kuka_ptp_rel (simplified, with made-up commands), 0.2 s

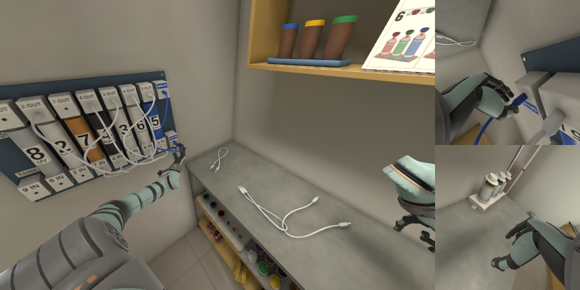R joints 103 45 -109 80 -124 115 -59, 528 -253 1094, 13 1 -99, -29 -96 -5, 32, tips 13 9 105, 13 70 105, 6 37 62. L joints 10 51 -17 62 -89 -58 25, 486 630 1075, 32 47 82, -93 -1 37, 17, tips 12 -24 104, 18 -53 105, 3 -53 105. Torso joints 362. Base. Head 36 32. Camera 80 53 1514, 67 50 -55, 59 -81 -2

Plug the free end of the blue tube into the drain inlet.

R: PTP_REL {A1 -0.01, A2 0.12, A3 0.01, A4 0.11, A5 -0.01, A6 -0.05, A7 0.03}
R: GRIP(32.7)
L: PTP_REL {A1 -0.11, A2 0.02, A3 0.07, A4 0.24, A5 0.08, A6 0.02, A7 -0.20}
L: GRIP(26.5)
L: SET_thumb({thumb_x 0.7, thumb_y 1.3, thumb_z 0.0})
